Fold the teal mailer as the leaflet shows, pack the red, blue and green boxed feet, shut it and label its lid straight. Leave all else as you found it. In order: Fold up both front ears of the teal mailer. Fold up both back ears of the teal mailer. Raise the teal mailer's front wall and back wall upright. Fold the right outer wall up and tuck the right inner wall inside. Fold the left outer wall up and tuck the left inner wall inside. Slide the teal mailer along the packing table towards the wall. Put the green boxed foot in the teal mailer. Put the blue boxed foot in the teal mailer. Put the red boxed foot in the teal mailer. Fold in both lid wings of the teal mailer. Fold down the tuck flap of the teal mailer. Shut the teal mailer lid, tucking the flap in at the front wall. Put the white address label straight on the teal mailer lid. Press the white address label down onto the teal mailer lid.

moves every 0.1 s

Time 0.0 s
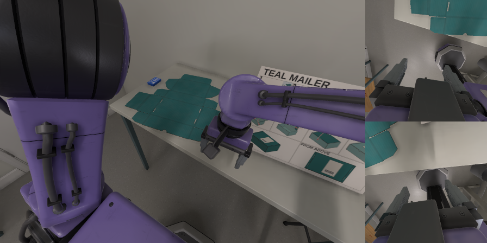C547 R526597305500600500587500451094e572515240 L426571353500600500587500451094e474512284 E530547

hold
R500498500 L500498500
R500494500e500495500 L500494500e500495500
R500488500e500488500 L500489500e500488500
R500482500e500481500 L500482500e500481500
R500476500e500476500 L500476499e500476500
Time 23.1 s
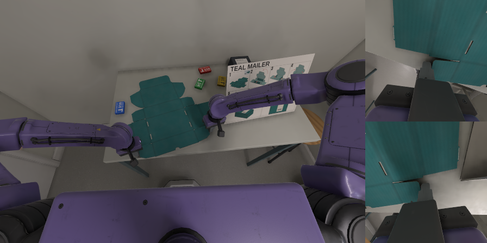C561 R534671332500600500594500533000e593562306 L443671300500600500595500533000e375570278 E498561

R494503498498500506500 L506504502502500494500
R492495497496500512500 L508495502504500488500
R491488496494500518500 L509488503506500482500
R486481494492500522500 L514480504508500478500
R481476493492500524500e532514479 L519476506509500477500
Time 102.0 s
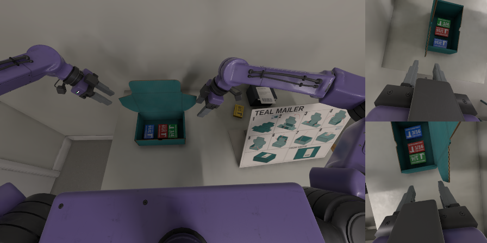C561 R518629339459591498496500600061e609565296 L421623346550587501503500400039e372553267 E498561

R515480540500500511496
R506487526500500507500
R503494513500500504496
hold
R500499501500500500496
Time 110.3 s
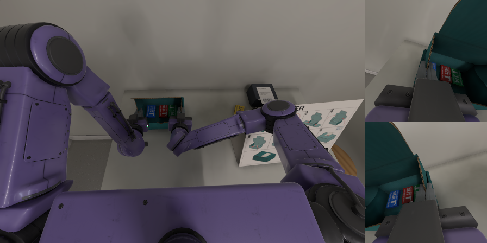C562 R496645346502538592600506495006e575600308 L447645344491538592599494512006e441541303 E498561

R500500498501500500500
R500500499
hold
R500501501500500500512
hold
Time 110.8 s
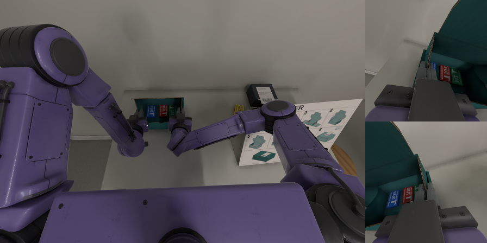C561 R496645346502538593600506495019e574600309 L447645345491538592599494512006e441542304 E498561

hold
hold
hold
R500497493497495494500
R499493483493487487500
R499488472489479479500
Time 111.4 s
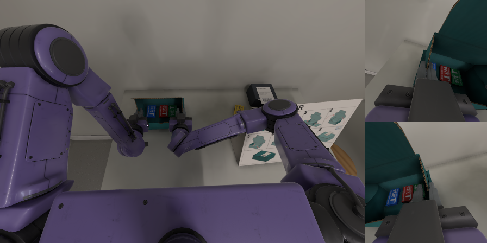C561 R496645345500540592600501500018e575598310 L447645345491537592599494512006e441542304 E498561

R499485464487473475500
R506486469489477477500
R516491481492485482503
R531493495494492484500
R545492505492495482514e539473489
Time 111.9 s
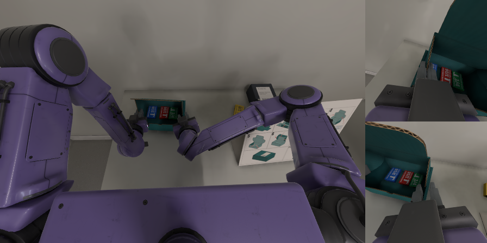C561 R500640335490554584593475527022e583585312 L447645345492537592599493512006e442542304 E498561

R549486512486491478500
R543478518478484475516
R530469524470476473500
R517462528464471473521e523450483
R500455533461466476500e499459495
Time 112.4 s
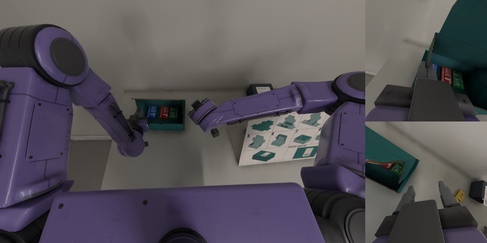C561 R516632343496578562571459557070e598566304 L447645345491537592599494512006e441542304 E498561

R483451536459463480518e473470510
R467451536460462485500e449479522
R454455534462463489500e428487528
R442464526466466493505e414495527
R432477517472471497500e405501521
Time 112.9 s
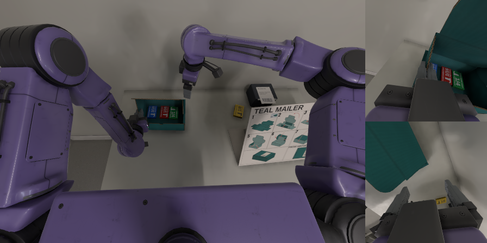C561 R504614357500599512525489596093e579558311 L447645345491537592599494512006e441542304 E498561

R425490507478477499500e403507511
R422501499484482500500e403515502
R429506495489486500500
R444508494493490500500
R463514488494494500500
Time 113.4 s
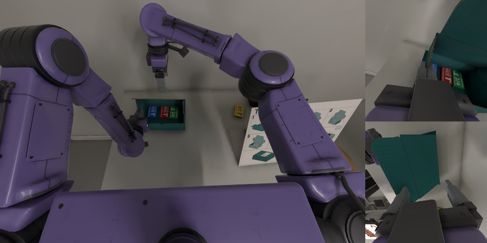C561 R476613358501599487499513599093e542562313 L447645345492537592599494512006e442542304 E498561

R481524478493497500500
R493532472491499500500
R500534475489500500500
R501532481489501500500
R501532488492501500500
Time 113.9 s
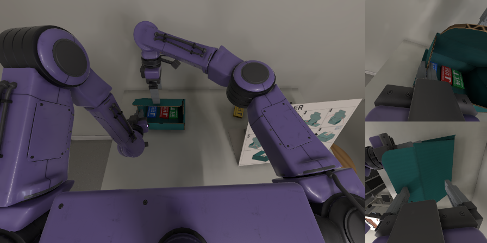C561 R471623349501597475497525597094e538568313 L447646345492537592599494512006e442543304 E498561

R500529493501500500495e508516504
R500523498513500500500
R501518502521500500490
R501513504523500500500
R501511504520500501490
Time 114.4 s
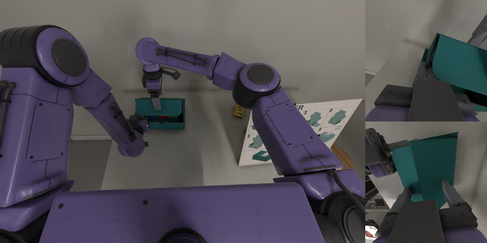C561 R471631348500599487497513599082e544569314 L447646345491537592599494512006e442542304 E498561

R500509504515500501500
R500506504511500500495
hold
R501503502
hold
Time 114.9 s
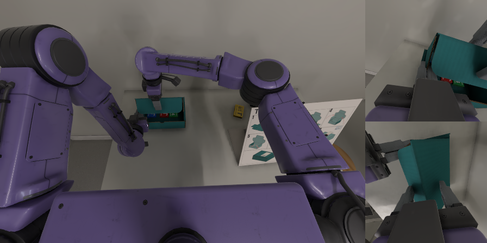C561 R471633349500600500496500600068e548568315 L447646345491538592599494512006e441542304 E498561

hold
hold
L500499500500500500512
hold
hold
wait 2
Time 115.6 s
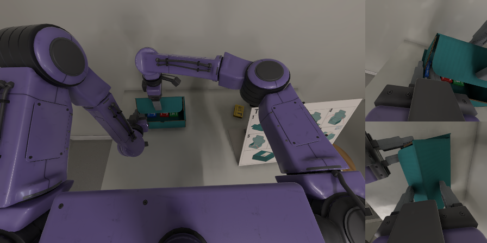C561 R471633349500600501496499600068e548568315 L447645345491538592599494512018e441542304 E498561

hold
L501499495
L502495486
L503490475
L503486466
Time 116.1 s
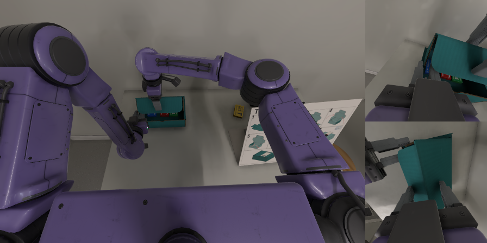C561 R471633349500600501496499600068e548568315 L447644341491538592599494512018e443541303 E498561

L498487468501499501500
L487493480501496502500
L471499498499494503505e488498500
L455504515495493504500
L448505531488497503518
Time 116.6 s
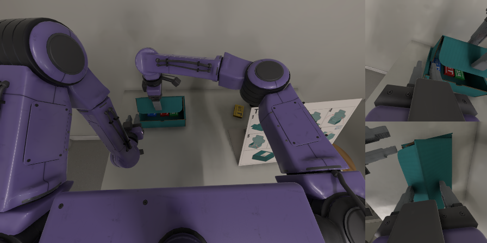C561 R471633349500600501497499600068e547568315 L440641335486538591599497517023e442538302 E498561

L450505543480503501500
L458505550473509498518
L470505549468513495500
L481505546465516492500
L490505542463518490516
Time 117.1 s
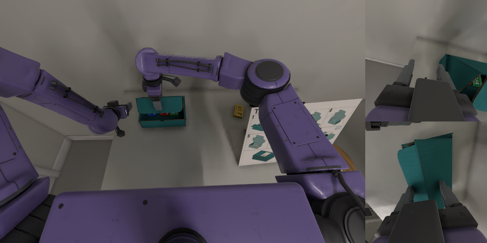C561 R472633349500600501496499600068e548568315 L425644354496567574600499507059e417527291 E498561

L498507538462520487500
L503508535460521485500
L507509532461520484514
L509509530463519485500
L512510528466518486500
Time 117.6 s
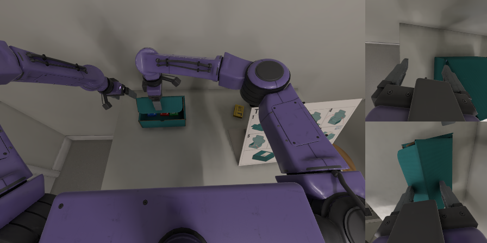C561 R471633349500600501496499600068e548568315 L427647369526592529596477487089e405538294 E498561

L519514527470516488504
L532522525476514490500
L546531522482510492500
L557536516
L558534509
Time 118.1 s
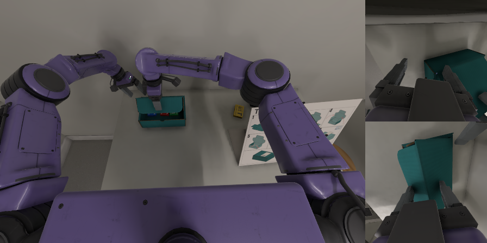C561 R471633349500600501496499600068e548568315 L440657379541591492589458481093e417568308 E498561

L551526502
R501502499502500500500 L538516497
R503507498507499501500 L525508494
R504510496511499501494e515500502 L515504494
R504512496513499501500e514500502
